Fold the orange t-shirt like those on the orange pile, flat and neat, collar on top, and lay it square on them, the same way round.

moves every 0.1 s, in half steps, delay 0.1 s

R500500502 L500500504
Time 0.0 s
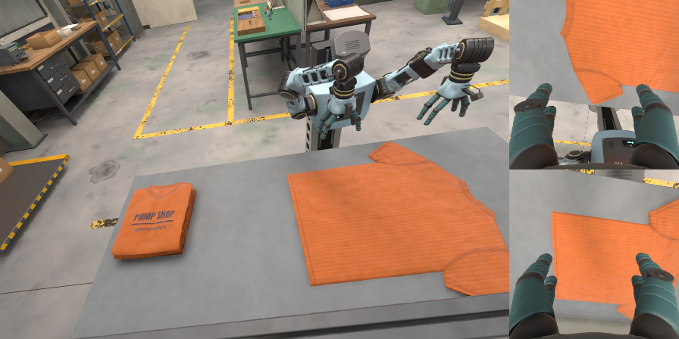C546 R560638424500600500598500520112t519434631i519566631m481566631r481434631e523620481 L652642433500600500402500480112t519566631i519434631m481434631r481566631e664624500

E490499
E465495
E431490
E398485
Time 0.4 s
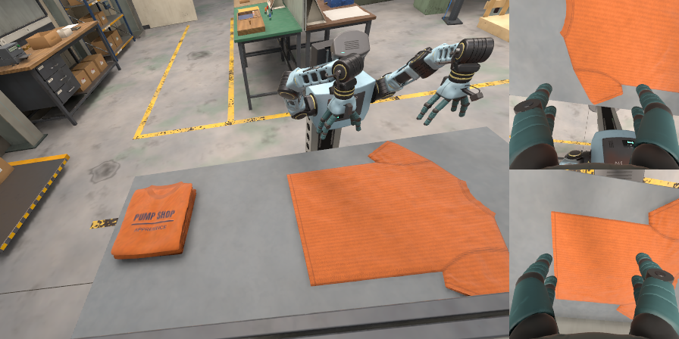C546 R560638424500600500598500520112t519434631i519566631m481566631r481434631e523620481 L652642433500600500402500480112t519566631i519434631m481434631r481566631e664623500

R500498504 E378482
E374481
E389483
E420488
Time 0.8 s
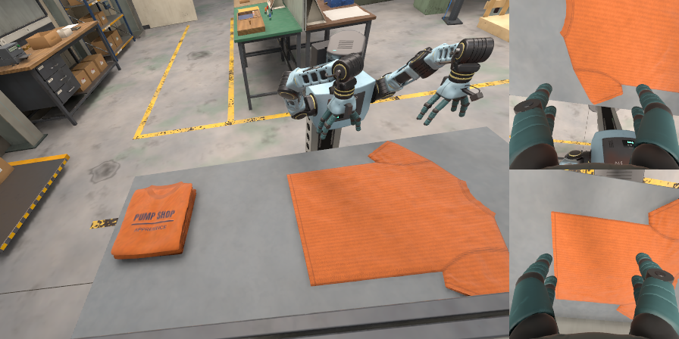C546 R560638424500600500598500520112t519434631i519566631m481566631r481434631e523620481 L652642433500600500402500480112t519566631i519434631m481434631r481566631e664623500

hold
hold
hold
hold
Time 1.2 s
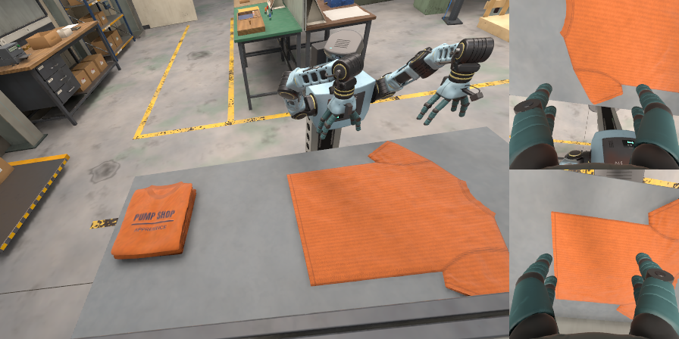C546 R560638424500600500598500520112t519434631i519566631m481566631r481434631e523620481 L652642433500600500402500480112t519566631i519434631m481434631r481566631e664623500

hold
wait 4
R501500502e496494498 Le508492501
Re490488498 L501500502e514484504
Re484480500 Le519474507
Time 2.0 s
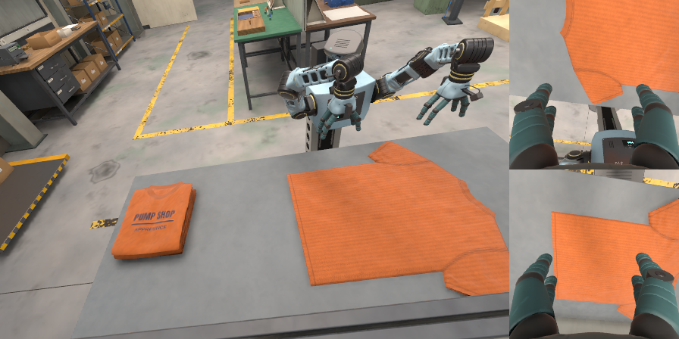C546 R560638424500600500598500520112t519434631i519566631m481566631r481434631e522619481 L652642433500600500402500480112t519566631i519434631m481434631r481566631e665622500

Re482478500 Le523470509
R500500503e479474500 Le525466510
Re477472498 L500502503e526464509
Re476468500 Le526460509
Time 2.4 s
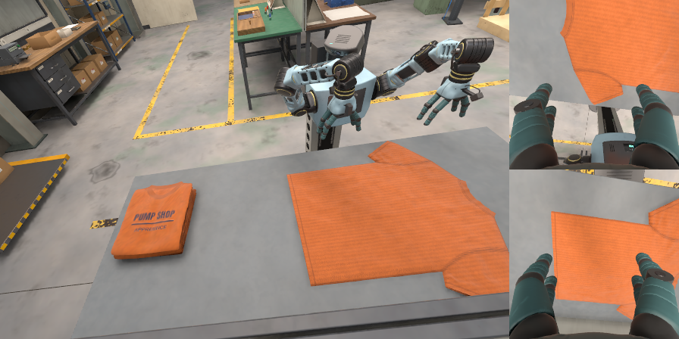C546 R560638424500600500598500520112t519434631i519566631m481566631r481434631e519615481 L652642433500600500402500480112t519566631i519434631m481434631r481566631e669617502

R500500503e476464500 Le528458508
Re476460500 Le528454508
Re475458498 Le526452506
Re476458497 Le526450506
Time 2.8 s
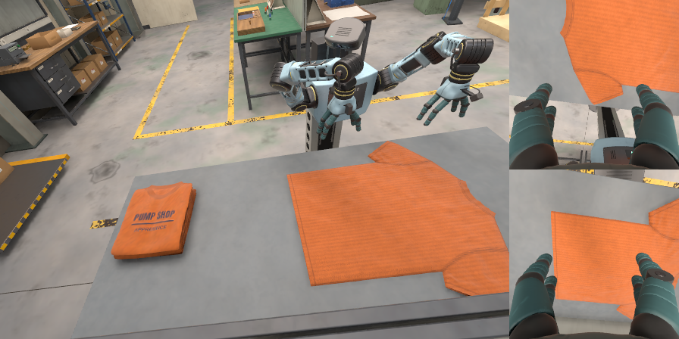C546 R560638424500600500598500520112t519434631i519566631m481566631r481434631e515608481 L652642433500600500402500480112t519566631i519434631m481434631r481566631e673609503

Re478458495 Le524452503
Re479458494 Le523454502
Re480458496 Le521454500
Re482458494 Le518454500
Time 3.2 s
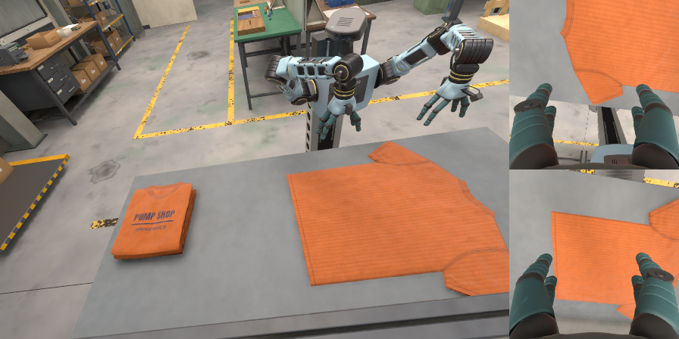C546 R560638424500600500598500520112t519434631i519566631m481566631r481434631e512603481 L652642433500600500402500480112t519566631i519434631m481434631r481566631e676603504

Re484458493 Le517454499
Re485458492 Le516454497
Re486458493 Le516454497
Re486458493 Le515456495
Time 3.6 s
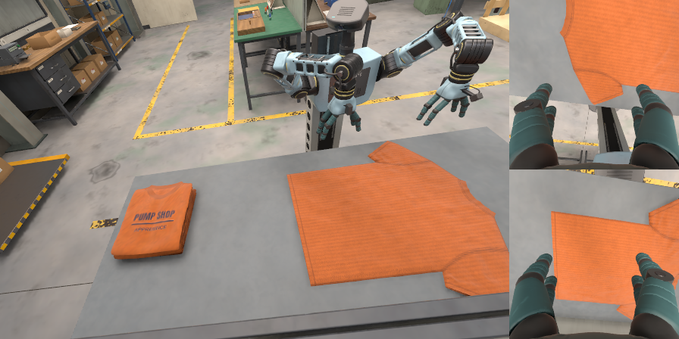C546 R560638424500600500598500520112t519434631i519566631m481566631r481434631e508594480 L652642433500600500402500480112t519566631i519434631m481434631r481566631e680593504

Re489458493 Le512456495
R500498503e491460492 Le510458494
Re494464492 L500498503e508464494
Re495470494 Le508470494
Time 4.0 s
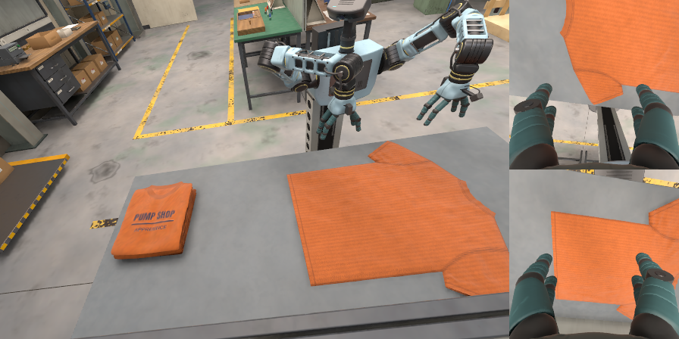C546 R560638424500600500598500520112t519434631i519566631m481566631r481434631e506588479 L652642433500600500402500480112t519566631i519434631m481434631r481566631e682586504

R500496503e496476493 Le506476495
Re498480494 L501496504e505480496
Re499484496 Le503484495
L500496503
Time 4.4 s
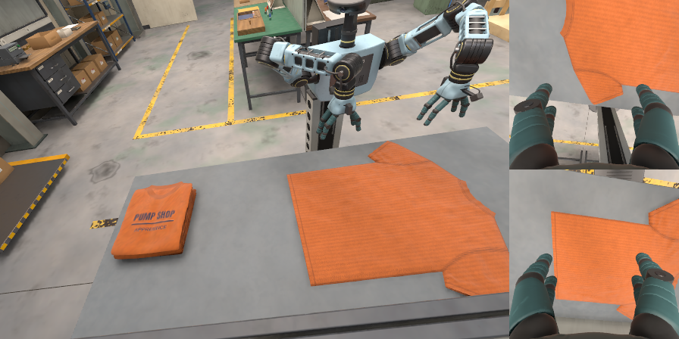C546 R560638424500600500598500520112t519434631i519566631m481566631r481434631e505584479 L652642433500600500402500480112t519566631i519434631m481434631r481566631e683582504

hold
hold
hold
E506502
E528508
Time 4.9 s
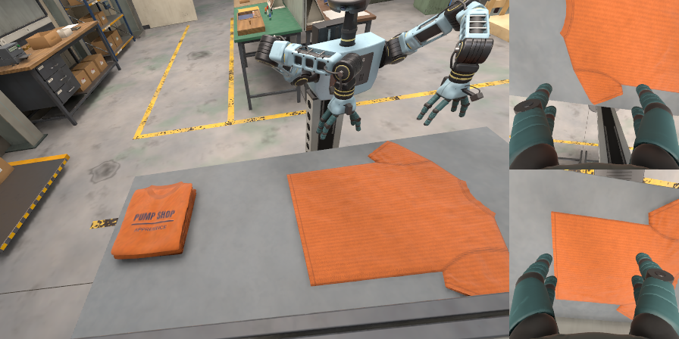C546 R560638424500600500598500520112t519434631i519566631m481566631r481434631e505583479 L652642433500600500402500480112t519566631i519434631m481434631r481566631e683582503

E561518
E596528
E619535
E627538
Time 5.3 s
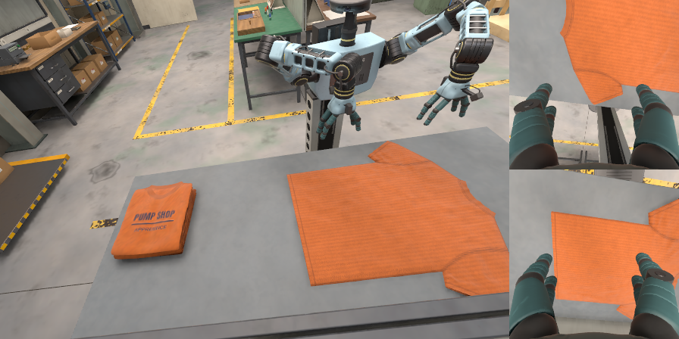C546 R560638424500600500598500520112t519434631i519566631m481566631r481434631e505583479 L652642433500600500402500480112t519566631i519434631m481434631r481566631e683582503

E615534
E587526
hold
hold
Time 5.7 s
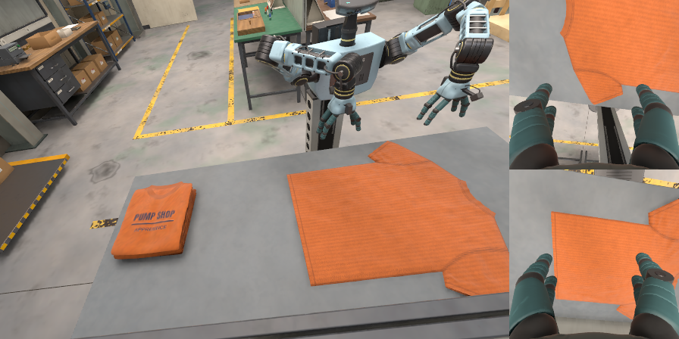C546 R560638424500600500598500520112t519434631i519566631m481566631r481434631e505583479 L652642433500600500402500480112t519566631i519434631m481434631r481566631e683582503

hold
hold
hold
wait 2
B500498499
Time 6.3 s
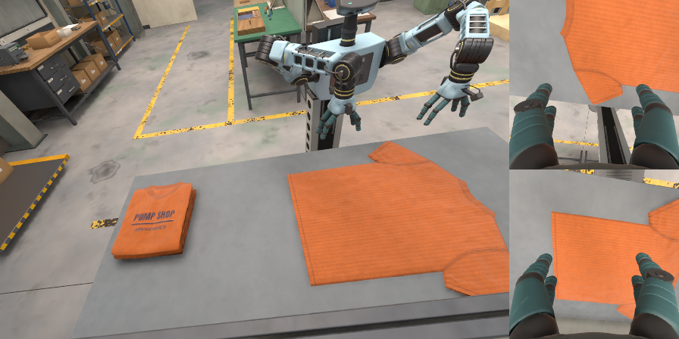C546 R560638424500600500598500520112t519434631i519566631m481566631r481434631e505583479 L652642433500600500402500480112t519566631i519434631m481434631r481566631e683582503

B502489494
B506475487
B509460479
B510449474
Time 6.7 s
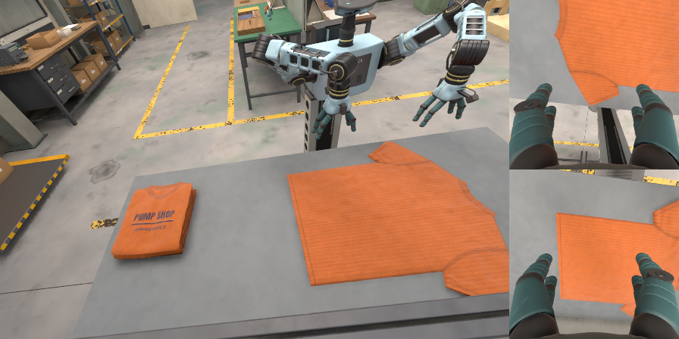C546 R549638422499600500599501517112t519434631i519566631m481566631r481434631e494583478 L641642428499600500401499483112t519566631i519434631m481434631r481566631e673582496

B511444471
B511444471
B510449474
B508459479
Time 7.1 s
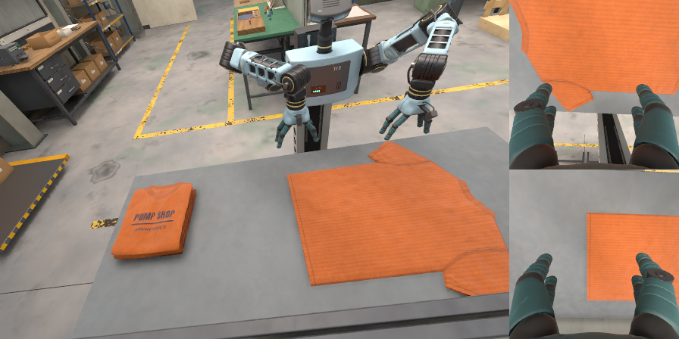C546 R514638417500600500600500508112t519434631i519566631m481566631r481434631e467583478 L607642415501600500400501491112t519566631i519434631m481434631r481566631e647582482

B505472485
B502487493
hold
hold
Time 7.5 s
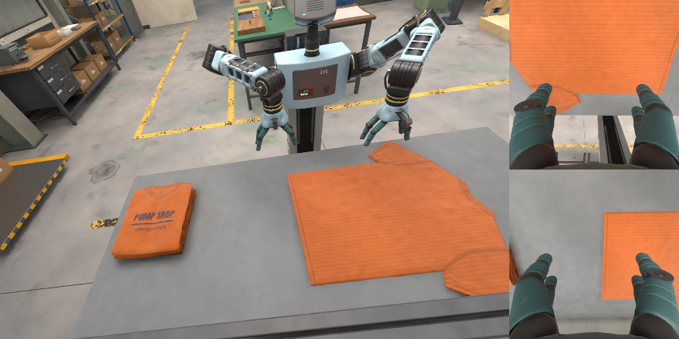C546 R504638416500600500600500506112t519434631i519566631m481566631r481434631e458583478 L596642412501600500400501494112t519566631i519434631m481434631r481566631e638582478

hold
hold
hold
hold
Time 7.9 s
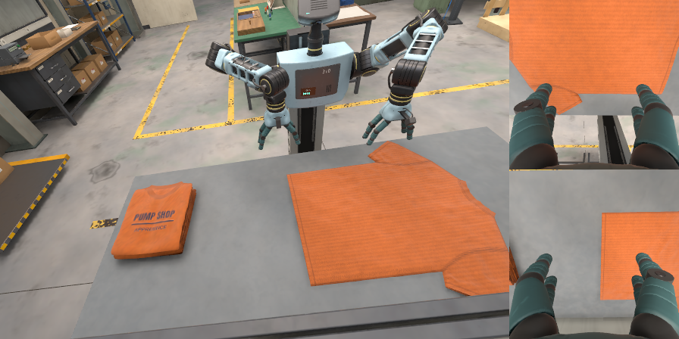C546 R505638416500600500600500506112t519434631i519566631m481566631r481434631e458583478 L597642412500600500400500494112t519566631i519434631m481434631r481566631e638582477

hold
hold
hold
hold
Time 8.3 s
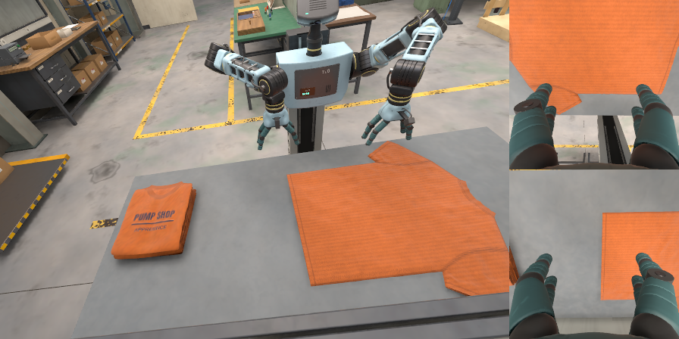C546 R505638417500600500600500506112t519434631i519566631m481566631r481434631e458583478 L597642412500600500400500494112t519566631i519434631m481434631r481566631e638582477

hold
R502508506500506500500t500502501i500497501m500497501r500503501 L511510513500494500500t500498501i500503501m500503501r500497501e518508503
R505518508500514500500t500507502i500489503m500489503r500511503e495510492 L522524526500486500500t500493502i500511503m500511503r500489503e537516507
R509526511500522500500t500503501i500495502m500495502r500505502e489520489 L533536537500478500500t500496501i500506502m500506502r500494502e557526511
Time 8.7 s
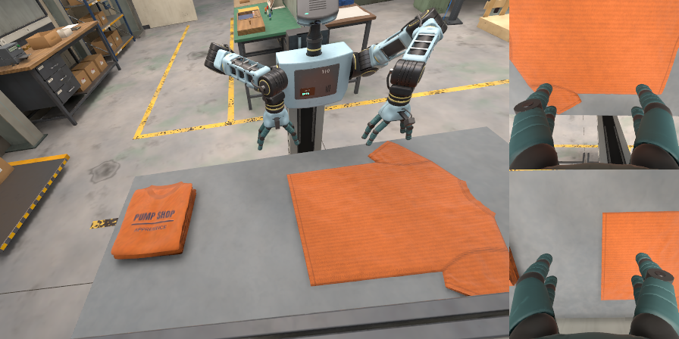C546 R505639417500600500600500503110t519436632i519563632m481563632r481437632e458583478 L598643414500600500400500491111t519564632i519437632m481437632r481563632e640583478

R511532511500526500500t500510503i500483504m500483504r500517504e487526485 L540542543500474500500t500489503i500517504m500517504r500483504e567536514
R511538513500530500500t500501499i500501498m500501498r500499498e485530485 L544546547500470500500t500499498i500500498m500500498r500500498e574546516
R511542513500532500500t500500498e487530485 L546550550500468500500t500500498e572542524
R511544515500534500500t500498497i500505496m500505496r500495496e487532485 L549554554500466500500t500502498i500495497m500495497r500505497e569540530
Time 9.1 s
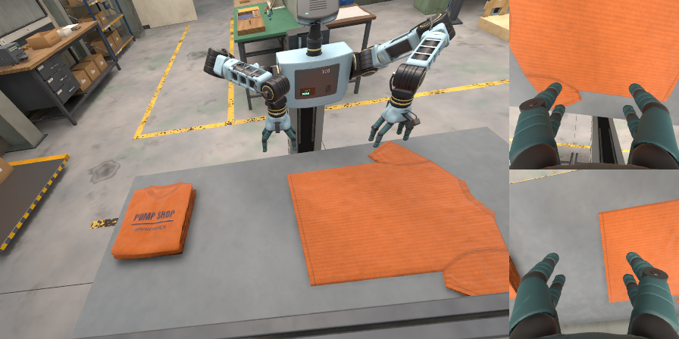C546 R507645418500600500599500487099t519441632i519557633m481557633r481443633e456588476 L605651421500600500403500476098t519558632i519444633m481444633r481556633e652589481

R511546515500536500500t500501499i500500498m500500498r500500498e487532485 L549554558500464500500t500499500i500501500m500501500r500499500e567542535
R513548515500538500500t500504499i500497499m500497499r500503499e491528485 L551556560500462500500t500488502i500517502m500517502r500483502e565548537
R513552517500540500500t500504501i500494501m500494501r500506501e493526487 L551558562502460500500t500496499i500503499m500503499r500497499e565556539
R515554517500542500500t500513501i500481502m500481502r500519502e495520488 L551560562502458500500t500498499i500500498m500500498r500500498e562560543
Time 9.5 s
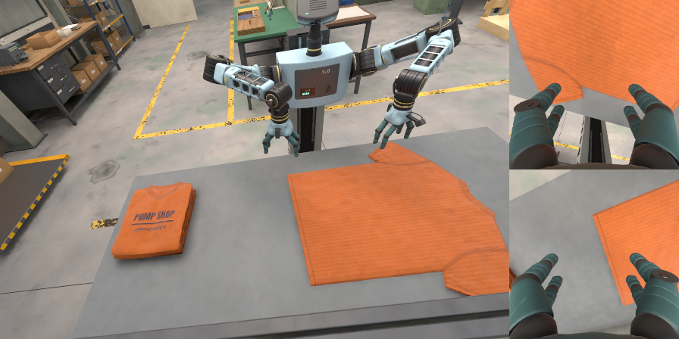C546 R508652420500600500595500469097t519443631i519556631m481556631r481444631e454591474 L612659429500600499409500458087t519553633i519449633m481449633r481551633e661594486

R515556517500544500500t500505500i500495500m500495500r500505500e497522486 L551560564502456500500t500501499i500499499m500499499r500501499e560566545
R515556517500544500500 L549560564500456500500t500489501i500516501m500516501r500484501e554566550
R516558519500544500500t500502499i500497499m500497499r500503499 L547560564500456500500t500497500i500504500m500504500r500496500e551570554
R514560519500544500500t500501500i500500499m500500499r500500499e499522486 L545558562502454500500t500489500i500515500m500515500r500485500e545564556
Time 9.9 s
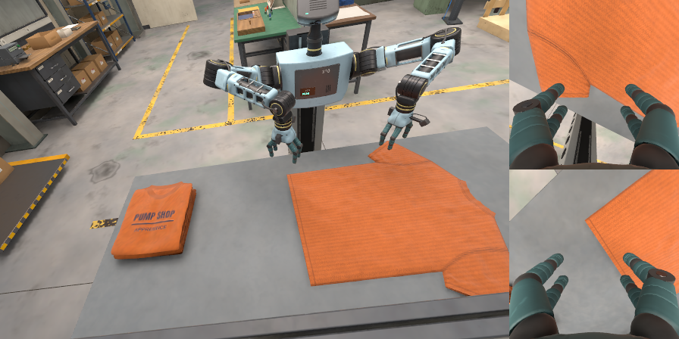C546 R511663423500600500583501445082t519450631i519548632m481548632r481452632e453595472 L622670440500600499424499435074t519547632i519456633m481456633r481544633e673607496

R514560519500546498500t500506500i500492500m500492500r500508500e497528484 L545556562502454500500t500499499i500500499m500500499r500500499e537564559
R513558517498546498500t500501500i500500499m500500499r500500499e499528484 L543554561502454498500t500492500i500510499m500510499r500490499
R514558519498546500500t500507500i500490500m500490500r500510500 L539552561500454498500t500501500i500497499m500497499r500503499
R516558519500544500500t500502500i500500499m500500499r500500499e505524484 L537550559500454498500t500501500i500496499m500496499r500504499
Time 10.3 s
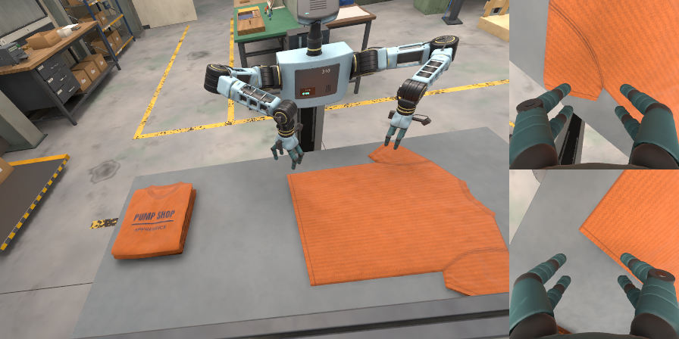C546 R513671425500600500569500427074t519454631i519544631m481544631r481456631e453598470 L628678448500600500441500419064t519542632i519461632m481461632r481539632e678615504

R516558519500544500500t500506500i500491500m500491500r500509500e503530482 L533548557500456500500t500500499i500496499m500496499r500504499
R515556517500542498500t500501500i500501500m500501500r500499500 L531546554502458500500i500499500m500499500r500501500
R513554517500542500500t500503500i500499500m500499500r500501500 L528542550502458500500t500496500i500503500m500503500r500497500
R511552515500540500500 L526540548502460500500t500496500i500508500m500508500r500492500
